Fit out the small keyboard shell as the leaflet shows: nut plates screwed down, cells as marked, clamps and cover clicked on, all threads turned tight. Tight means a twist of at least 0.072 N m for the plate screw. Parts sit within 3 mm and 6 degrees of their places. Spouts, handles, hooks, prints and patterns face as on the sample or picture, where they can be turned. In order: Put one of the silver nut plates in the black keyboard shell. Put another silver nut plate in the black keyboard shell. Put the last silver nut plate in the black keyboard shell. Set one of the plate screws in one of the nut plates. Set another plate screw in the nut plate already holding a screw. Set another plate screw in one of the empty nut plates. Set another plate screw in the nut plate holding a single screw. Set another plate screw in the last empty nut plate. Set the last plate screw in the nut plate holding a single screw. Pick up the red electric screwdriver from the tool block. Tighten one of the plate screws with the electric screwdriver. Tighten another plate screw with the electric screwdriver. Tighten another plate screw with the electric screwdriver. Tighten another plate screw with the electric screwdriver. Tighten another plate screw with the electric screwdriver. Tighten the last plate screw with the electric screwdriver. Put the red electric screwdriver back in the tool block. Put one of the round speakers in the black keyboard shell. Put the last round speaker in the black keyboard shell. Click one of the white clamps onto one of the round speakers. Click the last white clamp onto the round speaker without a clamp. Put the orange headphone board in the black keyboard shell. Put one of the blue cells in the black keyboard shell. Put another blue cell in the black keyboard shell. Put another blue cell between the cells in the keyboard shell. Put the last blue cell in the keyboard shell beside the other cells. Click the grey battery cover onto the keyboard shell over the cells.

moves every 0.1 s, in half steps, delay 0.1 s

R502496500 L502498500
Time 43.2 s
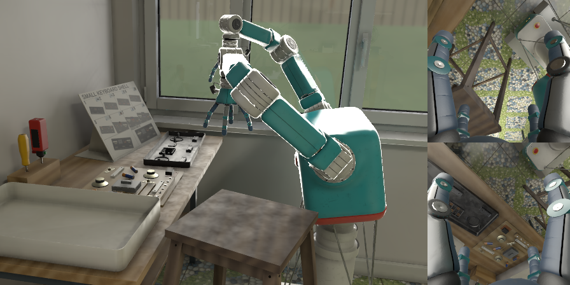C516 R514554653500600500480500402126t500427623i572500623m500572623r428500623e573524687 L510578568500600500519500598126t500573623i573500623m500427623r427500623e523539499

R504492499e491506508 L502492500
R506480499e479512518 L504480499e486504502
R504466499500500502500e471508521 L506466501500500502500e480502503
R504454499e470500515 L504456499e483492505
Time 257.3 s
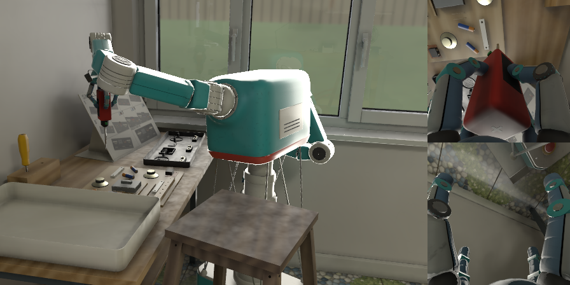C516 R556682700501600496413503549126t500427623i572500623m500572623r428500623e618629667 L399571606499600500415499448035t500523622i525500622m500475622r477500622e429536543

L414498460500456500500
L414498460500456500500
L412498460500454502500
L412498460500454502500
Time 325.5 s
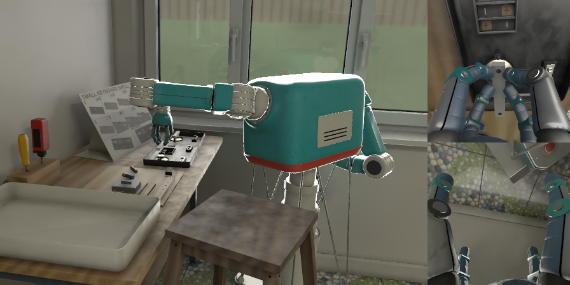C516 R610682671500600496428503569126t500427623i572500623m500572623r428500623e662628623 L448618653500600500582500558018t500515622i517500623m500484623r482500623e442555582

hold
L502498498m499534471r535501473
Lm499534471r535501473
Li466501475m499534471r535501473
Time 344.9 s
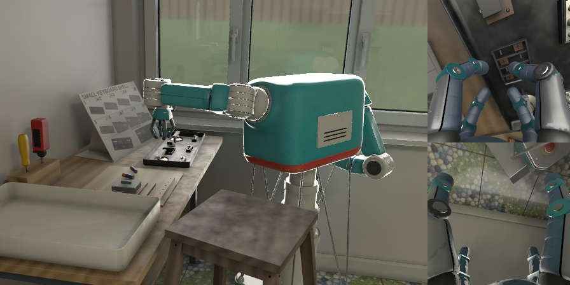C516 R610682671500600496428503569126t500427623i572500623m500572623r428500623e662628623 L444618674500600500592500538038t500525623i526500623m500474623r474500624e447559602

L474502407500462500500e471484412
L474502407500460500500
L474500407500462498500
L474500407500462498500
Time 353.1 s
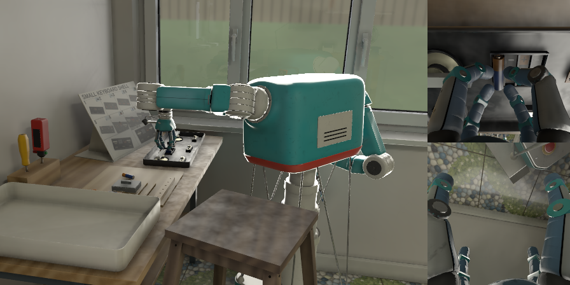C516 R610682671500600496428503569126t500427623i572500623m500572623r428500623e662628623 L450627667501600501438500579022t500517622i518500622m500482623r482500622e445561597

Lt500502501i502500501
Lt500497501i497500501m500504500r503500501
hold
Lt500495500i495500500m500505500r504500500
Lt500494500i494500500m500505500r506500500
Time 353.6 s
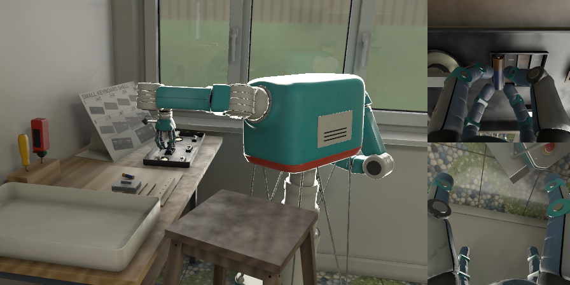C516 R610682671500600496428503569126t500427623i572500623m500572623r428500623e662628623 L450627667501600501438500579020t500516623i517500623m500483623r483500623e445561597

Lt500494500i494500500m500505500
Lt500495500i494500500m500505500r505500500
Lt500494500i494500500m500505500r506500500
Lt500494500i494500500m500505500r506500500
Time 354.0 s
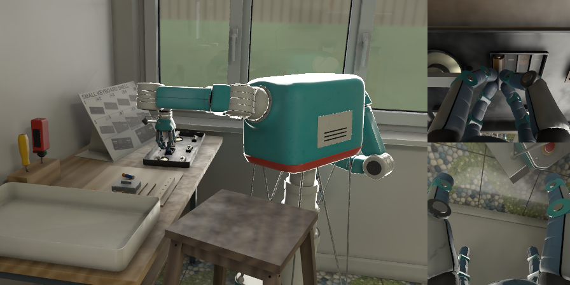C516 R610682671500600496428503569126t500427623i572500623m500572623r428500623e662628623 L450627667501600501438500579008t500510623i511500624m500489623r488500624e445561597

Lt500494500i494500500m500506500r506500500
Li494500499m500506499r507500499
Lt500496498i494500497m500504498r505500497
Lt500493496i490500495m500508496r509500495
hold
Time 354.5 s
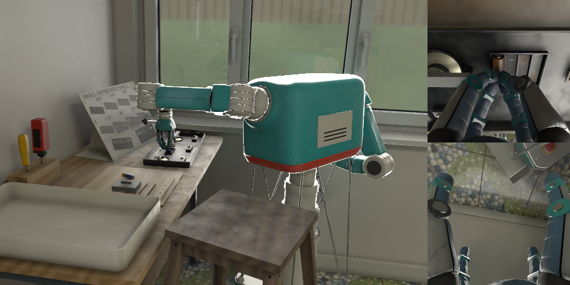C516 R610682671500600496428503569126t500427623i572500623m500572623r428500623e662628623 L450627667501600501438500579000t500506624i508500625m500493624r492500624e445561597

Lr509500496
hold
L500504500
L500512500r508500496
L502516498
L502518498
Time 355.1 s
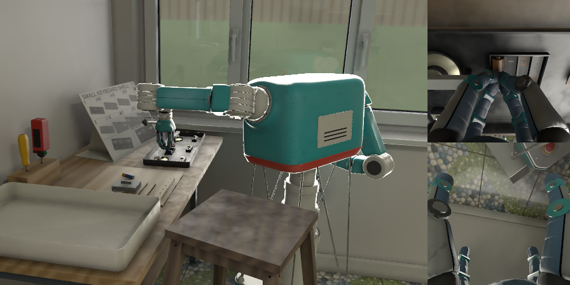C516 R610682671500600496428503569126t500427623i572500623m500572623r428500623e662628623 L450628667500600501438500579000t500506624i507500625m500493624r492500624e445561597

L502522498498500500500t500494497i492500496
L502526498
Lt500489493i484500491m500515491r515500491
Lt500483489i476500484m500522485r523500484
Lt500482488i474500482m500524483r525500482
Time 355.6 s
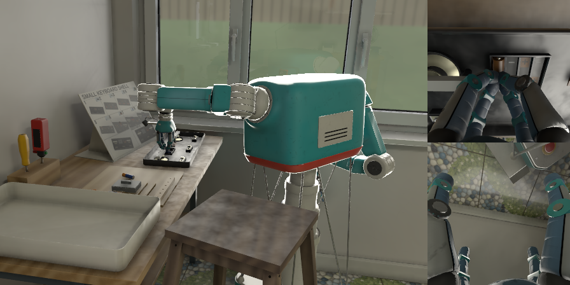C516 R610682670500600496428503569126t500427623i572500623m500572623r428500623e662628623 L450629667500600501438499579000t500505624i507500624m500494623r493500624e445562597

hold
Lt500482489r525500483
hold
L502522500m500522484r524500483
L502510498t500491493i484500489m500514490r515500489
L502494498t500507498i502500497m500496497r497500497
L502472498t500517499i515500499m500484500r485500499
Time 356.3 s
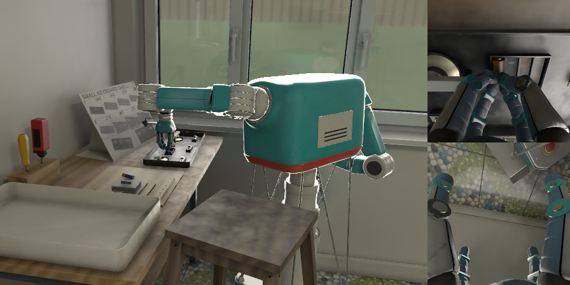C516 R610682671500600496428503569126t500427623i572500623m500572623r428500623e662628623 L450629667500600500438500579000t500505623i507500623m500494623r493500623e445562597

L499450496t500517500i516500500m500483501r484500500
L491446471500506500500t500512501r487500502
L480456443500510500500r493500501
L470474420500514500500
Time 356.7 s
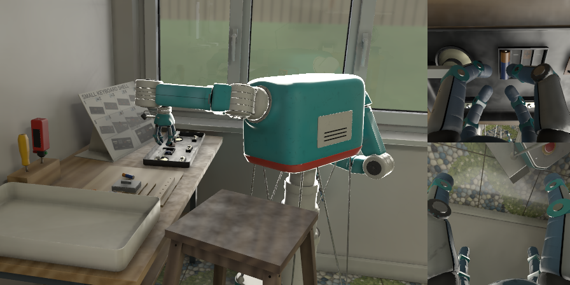C516 R610682671500600496428503569126t500427623i572500623m500572623r428500623e662628623 L447619661500600500441500581032t500523623i522500623m500478623r478500623e443556590

L468492408500516500500
L467502404500516500500
L465502405500516500500
L465502405500518498500
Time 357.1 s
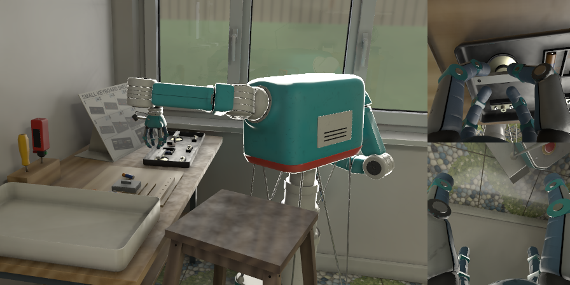C516 R610682671500600496428503569126t500427623i572500623m500572623r428500623e662628623 L440619641500600500452500588033t500523623i523500623m500477623r477500623e441553570

L467502404500518498500
L467502404500516500500
L465502405500516500500
L465502405500516500500
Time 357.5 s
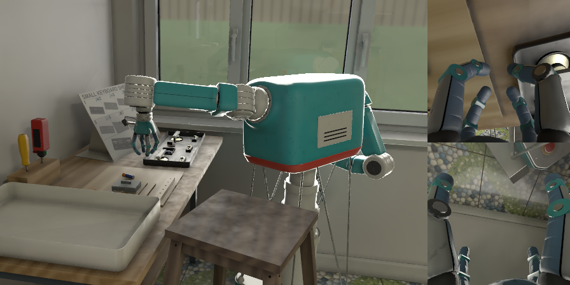C516 R610682671500600496428503569126t500427623i572500623m500572623r428500623e662628623 L434619623500600500462500592033t500523623i523500623m500477623r476500623e443550556

L465502405500516500500
L468502408500516500500
L471502416500516500500
L477502435500512500500
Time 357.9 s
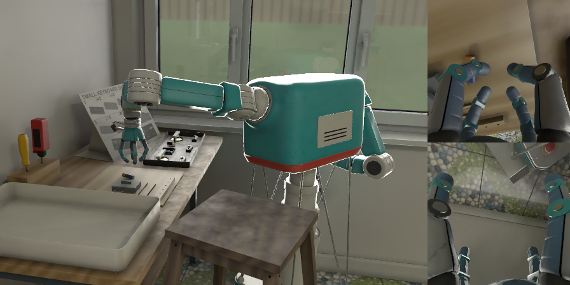C516 R610682671500600496428503569126t500427623i572500623m500572623r428500623e662628623 L426620603500600500473500596033t500523623i523500623m500477623r476500623e449544540

L484500456500508500500
L492498477
hold
hold
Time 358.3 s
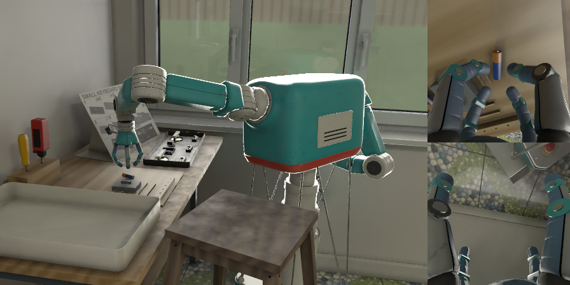C516 R610682671500600496428503569126t500427623i572500623m500572623r428500623e662628623 L424621594501600500478500598033t500523623i523500623m500477623r476500623e452541534

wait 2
L502514498
L502530498
L501534496
L500528498
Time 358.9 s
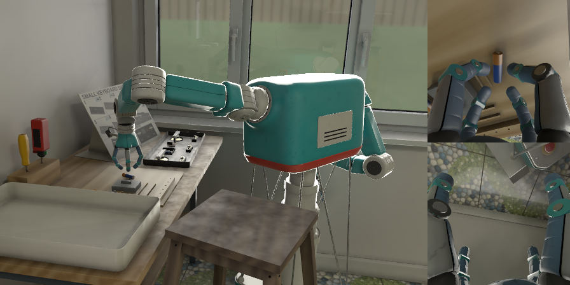C516 R610682671500600496428503569126t500427623i572500623m500572623r428500623e662628623 L424624594501600500478500598033t500523623i523500623m500477623r476500623e452542535

L502524498
L500520500
L500512500
hold
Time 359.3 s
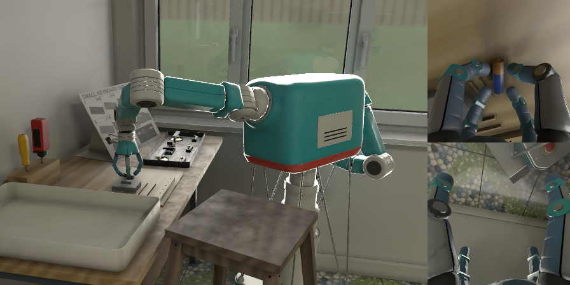C516 R610682671500600496428503569126t500427623i572500623m500572623r428500623e662628623 L424630594501600500478500598033t500523623i523500623m500477623r476500623e451544536

hold
hold
Lt500495500i495500500m500505500r505500500
hold
Lt500495500i495500500m500505500r505500500
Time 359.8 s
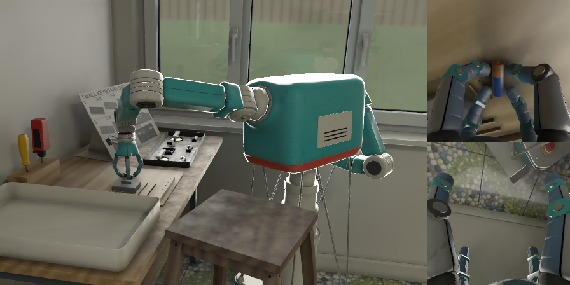C516 R610682671500600496428503569126t500427623i572500623m500572623r428500623e662628623 L424631594501600500478500598029t500521623i521500623m500479623r478500623e451545536

Lt500495500i495500500m500506500r505500500
Lt500495500i495500500m500506500r505500500
Lt500500499i499500500m500506500r505500500
Lt500496498i494500497m500506497r505500497
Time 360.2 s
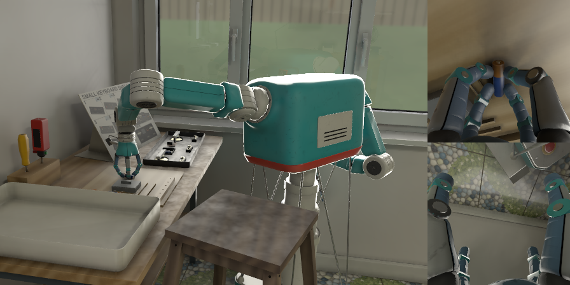C516 R610682671500600496428503569126t500427623i572500623m500572623r428500623e662628623 L424630594500600500478500598020t500516624i517500624m500483624r483500624e451545536

Lt500490495i486500493m500514492r513500493
Lt500484492i479500487m500521486r520500487
Lt500485492i479500488m500522487r521500488
Lm500521487r521500488
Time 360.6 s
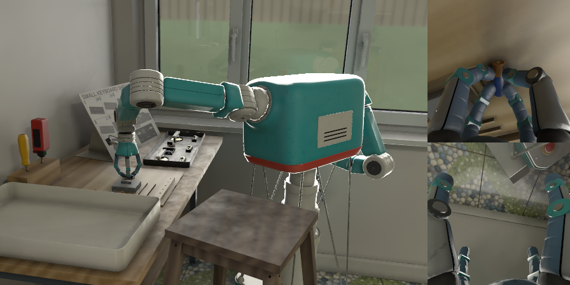C516 R610682671500600496428503569126t500427623i572500623m500572623r428500623e662628623 L424630594500600500478500598015t500514622i515500622m500486623r485500622e451545536

hold
hold
L500484500
L500468502
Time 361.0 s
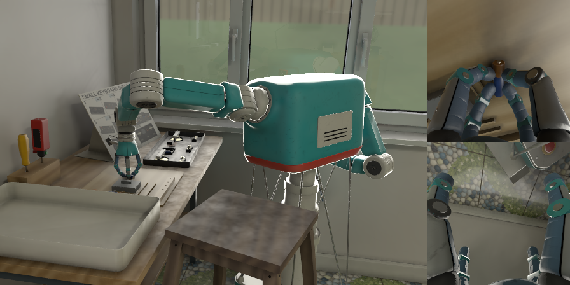C516 R610682671500600496428503569126t500427623i572500623m500572623r428500623e662628623 L424629594501600500478500598015t500514622i515500622m500486623r485500622e451544536

L504448513500498502500
L511442529498496500500
L520458559498490500500e485502529
L529486586500486500500e471518554
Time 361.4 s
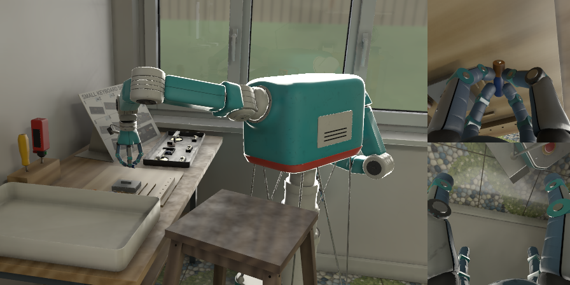C516 R610682671500600496428503569126t500427623i572500623m500572623r428500623e662628623 L425620598500600500476500597015t500514622i515500622m500486623r485500622e451542536

L531498600500486500500e466526571
L533502600500484500500
L533500600500484500500
L535502599500486500500
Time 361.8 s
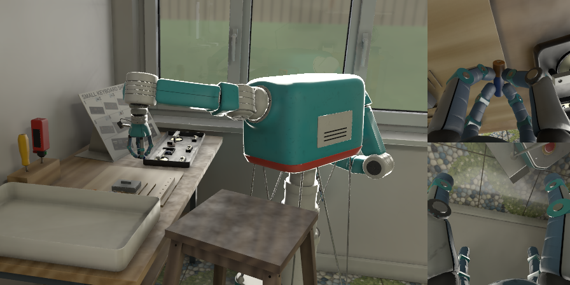C516 R610682671500600496428503569126t500427623i572500623m500572623r428500623e662628623 L432620620500600500465500594015t500514622i515500622m500486623r485500622e445547549

L533502600500486500500
L533502600500484500500
L533500598502484500500
L533500598502484502500
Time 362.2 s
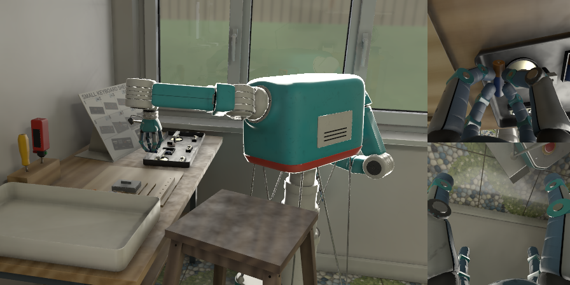C516 R610682671500600496428503569126t500427623i572500623m500572623r428500623e662628623 L440621644500600500453500588015t500514622i515500622m500486623r485500622e441555574

L533500598500486502500
L535500599500486500500
L532502594500486500500
L529502584500486500500
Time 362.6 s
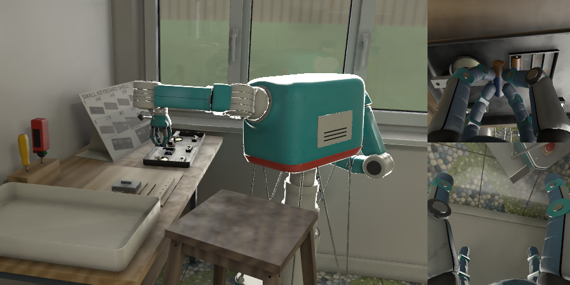C516 R610682671500600496428503569126t500427623i572500623m500572623r428500623e662628623 L446622663500600500445500583015t500514622i515500622m500486623r485500622e443558590

L523500565500490500500
L516498546502494502500
L508498523502496502500
hold
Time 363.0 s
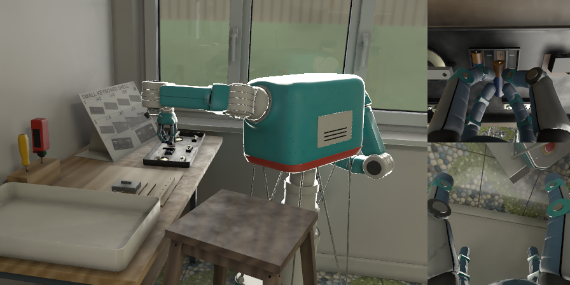C516 R610682671500600496428503569126t500427623i572500623m500572623r428500623e662628623 L451622676500600500439500579015t500514622i515500622m500486623r485500622e448560604

hold
L500496498
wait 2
L500512498
L502528498
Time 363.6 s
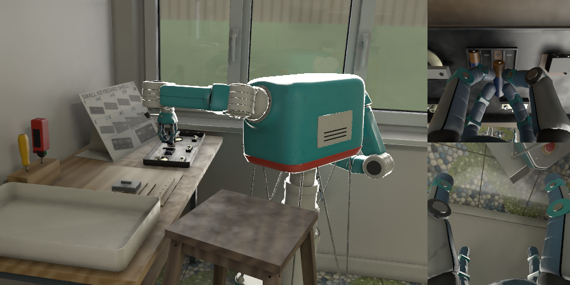C516 R610682671500600496428503569126t500427623i572500623m500572623r428500623e662628623 L451622676500600500439500579015t500514622i515500622m500486623r485500622e449560605

L502534498t500488493r521500487
L500528498
L500518498
L502512500
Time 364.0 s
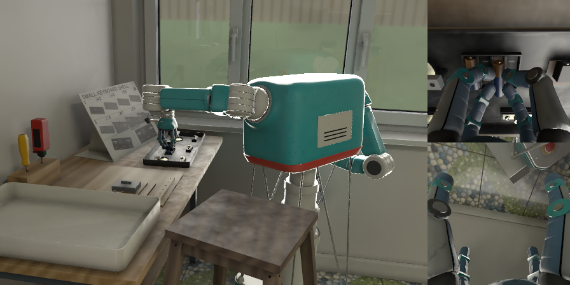C516 R610682671500600496428503569126t500427623i572500623m500572623r428500623e662628623 L451629676500600500439500579015t500514622i515500622m500486623r485500622e449564605

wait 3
Lt500494497i489500494m500511494r511500494
Lt500499500i499500500m500501500r501500500
Lt500501500i502500500m500498500r498500500
Lt500502500i503500500m500497500r497500500
Lt500502500r497500500
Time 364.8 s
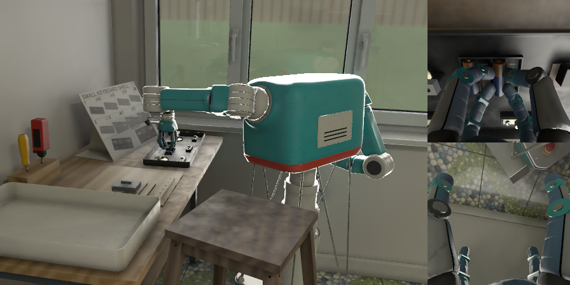C516 R610682671500600496428503569126t500427623i572500623m500572623r428500623e662628623 L451630676500600500439500579018t500515622i516500623m500484623r484500623e449564605

Lt500502500i502500500m500498500
hold
Lt500501499
L500494500
L500486500
L500480500
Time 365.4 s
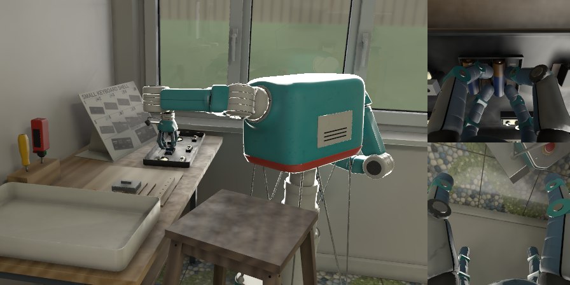C516 R610682671500600496428503569126t500427623i572500623m500572623r428500623e662628623 L451630676500600500439500579023t500518621i519500623m500482623r481500623e449565605

L500478500t500501501i501500500m500499500
L500484500t500502501r499500500
Lt500502501i501500500m500498500
hold
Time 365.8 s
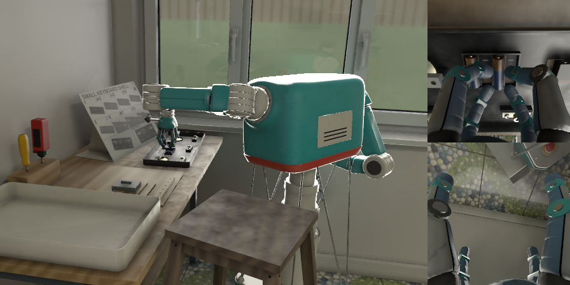C516 R610682671500600496428503569126t500427623i572500623m500572623r428500623e662628623 L451627676500600500439500579027t500520622i519500623m500480623r480500623e449563605

Lt500501501
hold
Lt500496500i496500500m500504500r504500500
Lt500495500
Lt500495500i496500500m500505500r504500500
Lt500495500i496500500m500505500r504500500
Lt500495500i496500500m500505500r504500500
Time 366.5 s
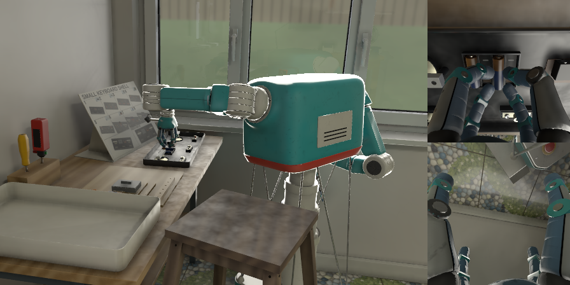C516 R610682671500600496428503569126t500427623i572500623m500572623r428500623e662628623 L451627676500600500439500579019t500516623i516500623m500483623r484500623e449563605

Lt500495500i496500500m500505500r504500500
Lt500495500i495500500m500505500r505500500
Lt500495500i495500500m500505500r505500500
Lt500495500i495500500m500505500r505500500
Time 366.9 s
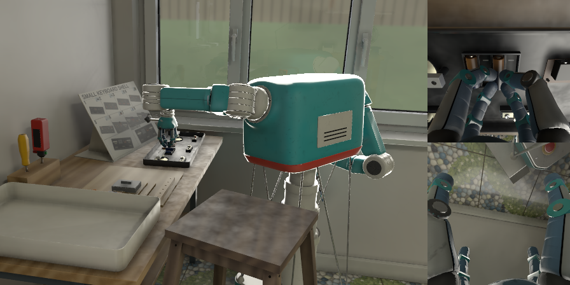C516 R610682671500600496428503569126t500427623i572500623m500572623r428500623e662628623 L451627676500600500439500579008t500510623i512500623m500489623r488500623e449563605

Lt500495500i495500500m500506500r505500500
Li494500500m500506500r506500500
Lt500497499i495500499m500504499r505500499
Lt500493497i491500496m500508496r508500496
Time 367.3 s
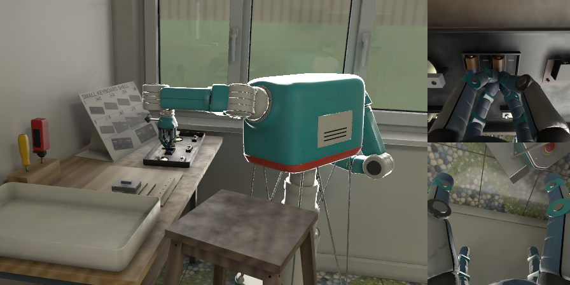C516 R610682671500600496428503569126t500427623i572500623m500572623r428500623e662628623 L451627676500600500439500579000t500506624i509500625m500493625r491500625e449563605

Li491500495m500509495r509500495
hold
Lr508500496
L500500500
L500506500
L502512498
L502516498i492500496
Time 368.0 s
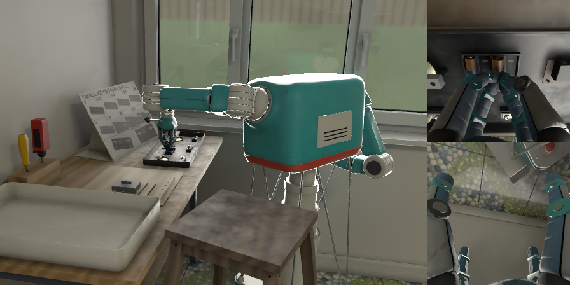C516 R610682671500600496428503569126t500427623i572500623m500572623r428500623e662628623 L451628676500600500439500579000t500505625i508500624m500494624r492500624e449563605

L502522498r507500496
L500524500498500498500t500489493i485500491m500515491r515500491
L500526498t500483489i476500484m500523484r524500484
Lt500481487i474500482m500525482r525500482
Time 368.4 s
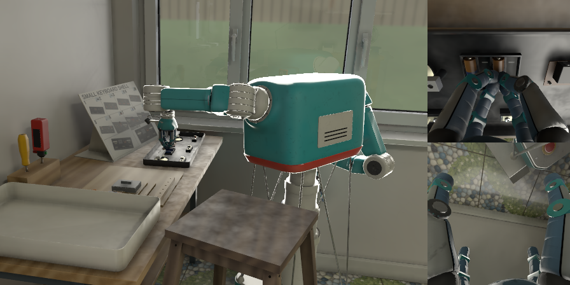C516 R610682670500600496428503569126t500427623i572500623m500572623r428500623e662628623 L451629676500600500439500579000t500505624i508500624m500494624r493500624e449564606

L502526498
Li475500483m500524483
Lt500482489
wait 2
L502510498t500486490i479500485m500520485r521500485
L502492498t500499496i493500494m500506494r507500494
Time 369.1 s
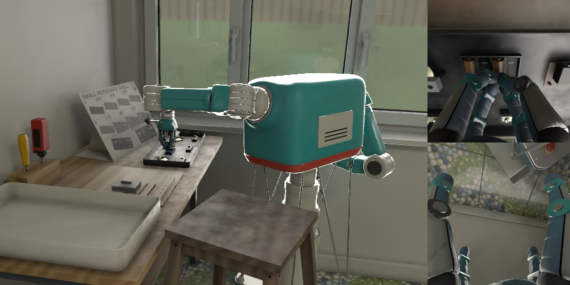C516 R610682670500600496428503569126t500427623i572500623m500572623r428500623e662628623 L451629676500600500439500579000t500504624i507500624m500495623r493500623e449564606

L502466498t500514499i510500499m500488499r490500499
L499444494500498500500t500518500i516500500m500482500r484500500e495464493
L486446466500494500500
L470460434500490500500
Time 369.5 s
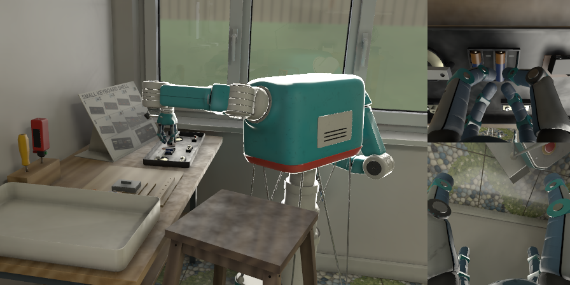C516 R610682671500600496428503569126t500427623i572500623m500572623r428500623e662628623 L450621674500600499437500578026t500521623i519500623m500481622r481500623e447558602

L460478411500488500500
L459492404500486500500
L458500400500486500500
L456500400500486498500
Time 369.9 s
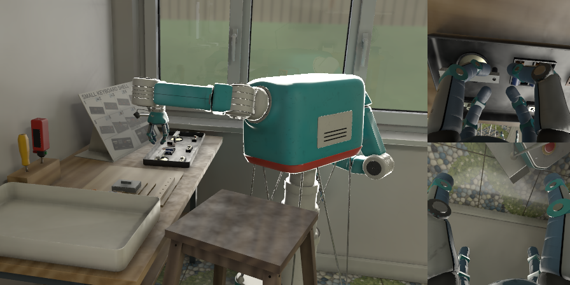C516 R610682671500600496428503569126t500427623i572500623m500572623r428500623e662628623 L442618656500600500431500572033t500523623i523500623m500477623r477500623e443555588

L459500402500486498500
L459502402500486500500
L457502402500486500500
L457500402500486500500
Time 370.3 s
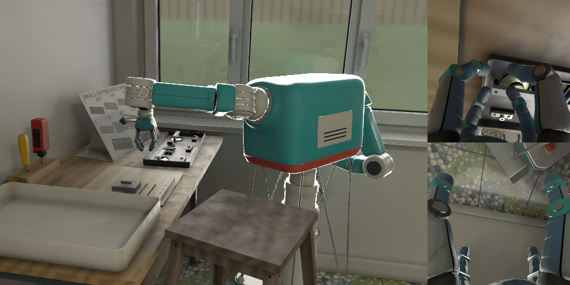C516 R610682671500600496428503569126t500427623i572500623m500572623r428500623e662628623 L431619632500600500423500563033t500523623i523500623m500477623r477500623e442551562

L457500402500486500500
L459500402500486500500
L457500402500486500500
L456500400500486500500
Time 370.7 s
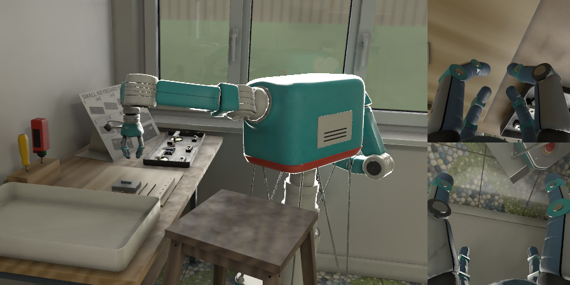C516 R610682671500600496428503569126t500427623i572500623m500572623r428500623e662628623 L422619610500600500416500555033t500523623i523500623m500477623r477500623e446547545

L456502400498484500500
L457502402498484500500
L457500402500486500500
L458500400500486500500
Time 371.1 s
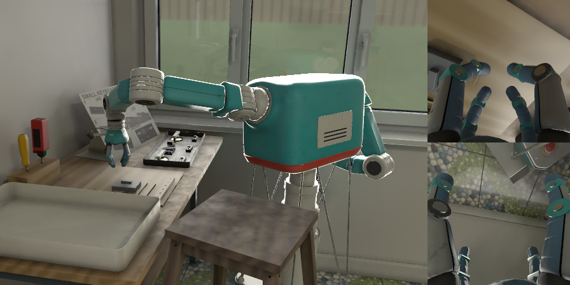C516 R610682671500600496428503569126t500427623i572500623m500572623r428500623e662628623 L413620589500600500411500545033t500523623i523500623m500477623r477500623e452542534

L459500402500486500500
L457502404500486500500
L459502406500486500500
L462500411498488500500
